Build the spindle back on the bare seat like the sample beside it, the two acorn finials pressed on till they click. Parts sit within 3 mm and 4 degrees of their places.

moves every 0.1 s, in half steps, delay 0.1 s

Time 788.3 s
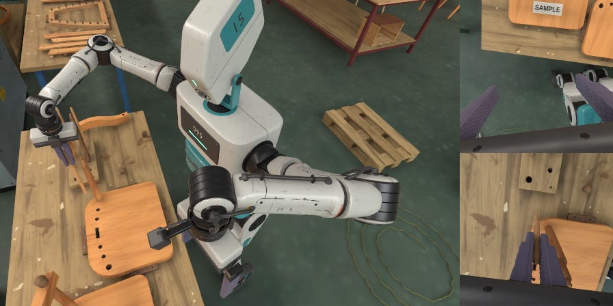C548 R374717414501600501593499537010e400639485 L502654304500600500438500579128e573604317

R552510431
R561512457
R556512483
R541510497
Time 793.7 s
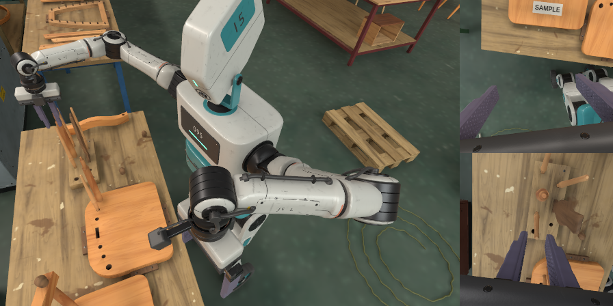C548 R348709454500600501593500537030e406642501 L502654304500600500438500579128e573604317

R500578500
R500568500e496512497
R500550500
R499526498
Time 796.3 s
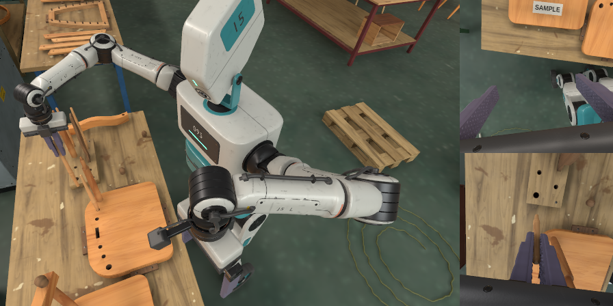C548 R364713421500600501593500537010e400639486 L502654304500600500438500579128e573604317

R544500410e491486433
R547500411
R549502416
R561508431497500499500
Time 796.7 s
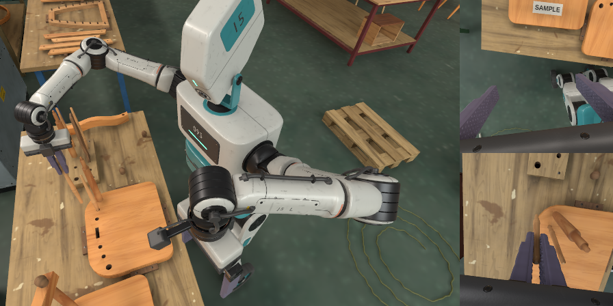C548 R375713401500600501593500537010e398636471 L502654304500600500438500579128e573604317

R569514451
R561514474
R544510489
R523506497
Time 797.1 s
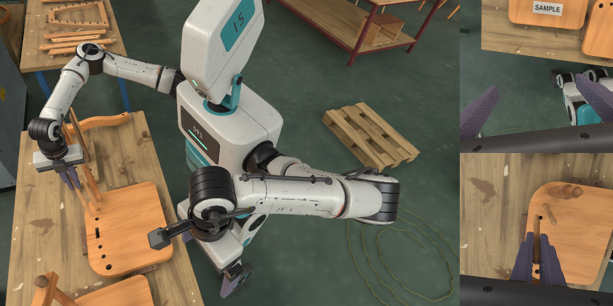C548 R388716390500600501593500537010e398635463 L502654304500600500438500579128e573604317

hold
hold
hold
R499506503
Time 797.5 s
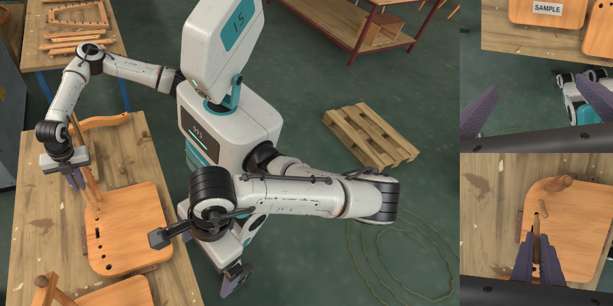C548 R391717390500600500593500537010e398635463 L502654304500600500438500579128e573604317

R497512504501500502500
R499520503
R500528500
R500534500e498508492
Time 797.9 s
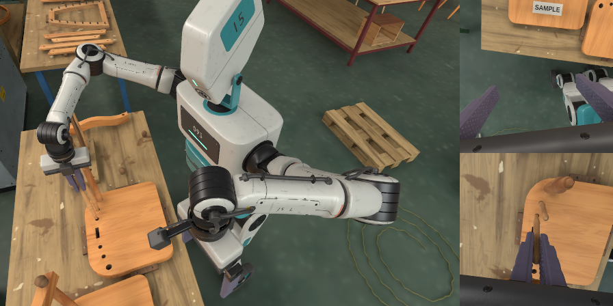C548 R391719390500600501593500537010e398636463 L502654304500600500438500579128e573604317

R498536501
R498540501
R498540501
R499528503
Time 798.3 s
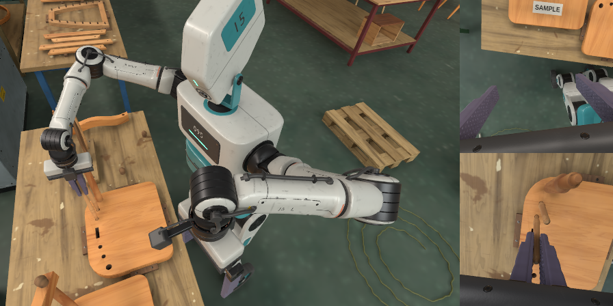C548 R391726390500600501593500537010e397638462 L502654304500600500438500579128e573604317

R499518503
R499518503
hold
R499516503500500500516
R499510503
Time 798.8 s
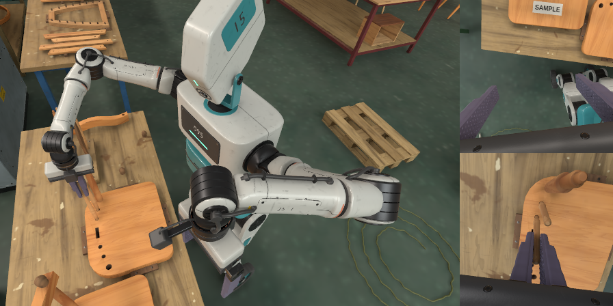C548 R391727390500600501593500537010e397639461 L502654304500600500438500579128e573604317

R499502503500500500520
R499500503
hold
hold
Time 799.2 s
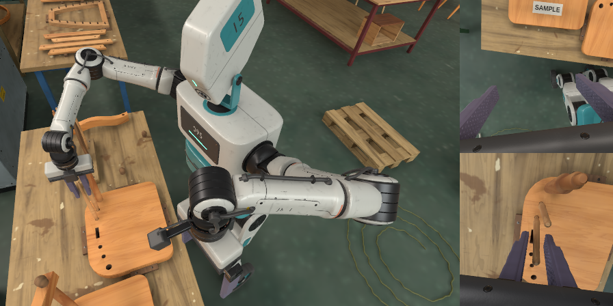C548 R391727390500600501593500537030e397639462 L502654304500600500438500579128e573604317

R500494500
R500476500
R500450500
R500424500
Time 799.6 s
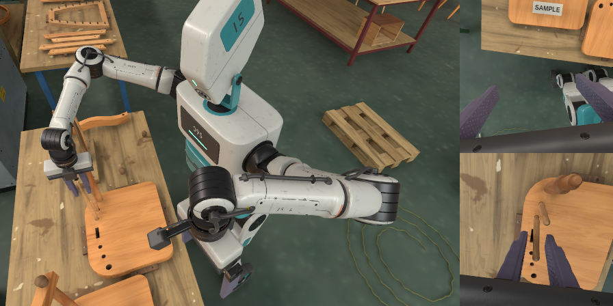C548 R391723390500600501593500537030e397638462 L502654304500600500438500579128e573604317

R498408501
R496408509e513460512
R491420522e513464520
R482444545
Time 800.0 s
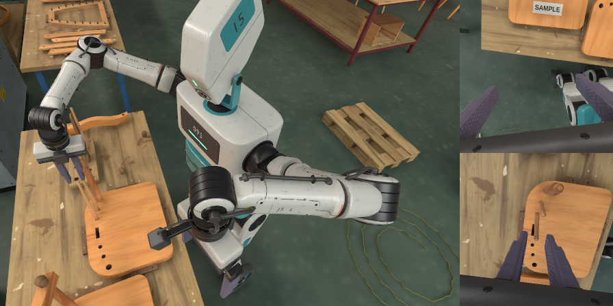C548 R390704392499600500593500537030e400631465 L502654304500600500438500579128e573604317

R472470568
R464490583
R461500592
R462504593
